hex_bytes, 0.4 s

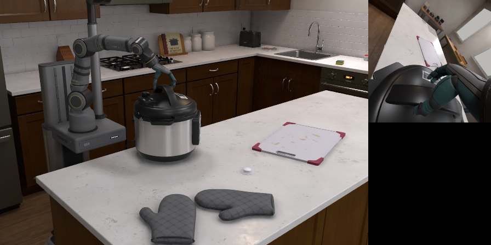R -89 449 1806, 0 100 0, 100 0 5, 65, tips 10 -5 104, 18 73 106, 3 73 105. Base. Camera 753, 0 33 95, 100 0 0

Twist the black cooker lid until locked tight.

6E57BB7C07FA7FE5C2FFF821A487957F36CA7CC8017567D8800800800
